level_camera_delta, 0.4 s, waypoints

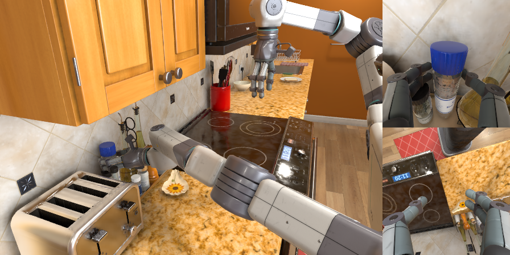R 217 216 824, 0 100 0, -58 0 -82, 74, tips 0 -46 146, 12 45 147, -12 45 147. L -307 453 846, -91 21 37, 38 0 93, 53, tips 0 35 145, 12 -35 146, -12 -35 146. Camera 610, -1 38 93, 100 4 0

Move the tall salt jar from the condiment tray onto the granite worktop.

R500500500499498500501t500500500i500500500m500500500 L500499500500500499493t500500500i500508500m500505500
